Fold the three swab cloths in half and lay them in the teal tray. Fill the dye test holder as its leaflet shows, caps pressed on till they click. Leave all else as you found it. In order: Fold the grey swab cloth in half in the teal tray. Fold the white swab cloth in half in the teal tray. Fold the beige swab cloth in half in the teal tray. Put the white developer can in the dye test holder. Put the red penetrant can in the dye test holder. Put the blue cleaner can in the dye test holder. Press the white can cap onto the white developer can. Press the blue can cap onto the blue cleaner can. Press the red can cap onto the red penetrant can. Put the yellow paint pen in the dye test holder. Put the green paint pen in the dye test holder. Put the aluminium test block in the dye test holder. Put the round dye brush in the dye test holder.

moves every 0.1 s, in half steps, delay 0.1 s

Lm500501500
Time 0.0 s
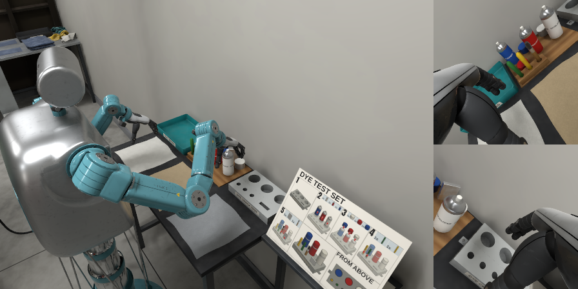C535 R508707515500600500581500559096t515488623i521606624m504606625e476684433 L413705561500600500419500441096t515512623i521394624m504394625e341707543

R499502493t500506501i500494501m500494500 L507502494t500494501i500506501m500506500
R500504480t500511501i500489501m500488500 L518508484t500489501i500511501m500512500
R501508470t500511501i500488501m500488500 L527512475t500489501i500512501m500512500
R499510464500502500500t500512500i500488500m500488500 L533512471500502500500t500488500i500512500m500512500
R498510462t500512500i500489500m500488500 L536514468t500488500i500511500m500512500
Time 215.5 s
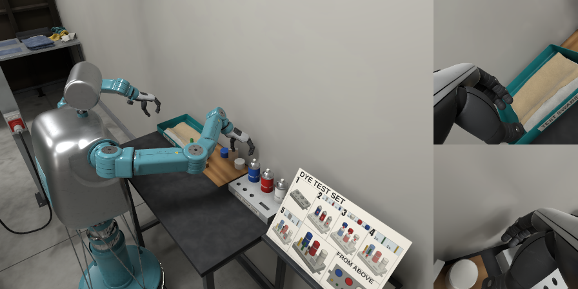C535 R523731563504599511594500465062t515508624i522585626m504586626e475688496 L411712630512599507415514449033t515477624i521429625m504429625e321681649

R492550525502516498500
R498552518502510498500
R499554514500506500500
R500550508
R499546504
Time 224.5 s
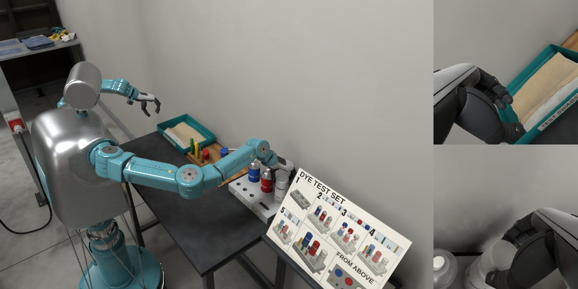C535 R561724500502599511600499497043t515517624i521574625m503575626e474683456 L411712630512599507415514449033t515477624i521429625m504429625e321681649

R500494500
R502492500
hold
R500496500
hold
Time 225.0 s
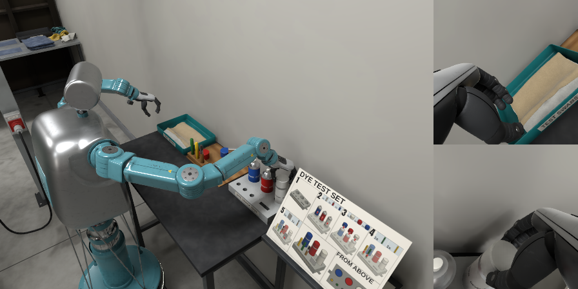C535 R561723500502599511600499497043t514517624i521574625m503575626e474683456 L411712630512599507415514449033t515477624i521429625m504429625e321681649

hold
R500502500
R500504500
R500504500t503534490
R500504500
hold
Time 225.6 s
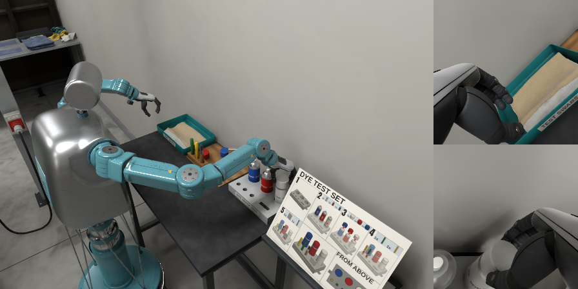C535 R561723500502599511600498497043t514517624i521574625m503575626e474683456 L411712630512599507415514449033t515477624i521429625m504429625e321681649

hold
hold
hold
R498502502
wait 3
Rt502518497i500490498m501493498
Rt500499500i500499500m500499500
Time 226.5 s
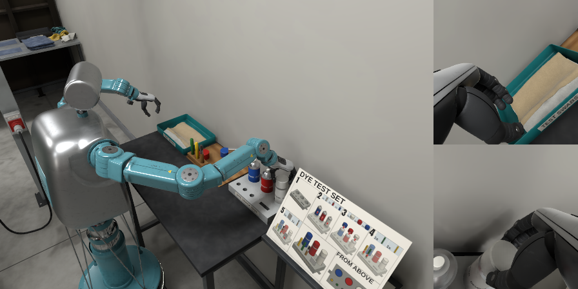C535 R561723500502599511600498497044t514516624i521575625m504575626e474683456 L411712630512599507415514449033t515477624i521429625m504429625e321681649

Ri500501500m500501500
Rt500499500i500501500m500501500
Rt500499500i500502500m500502500
Rt500498500i500503500m500503500
Rt501493500i500509500m500509500
Rt501494500
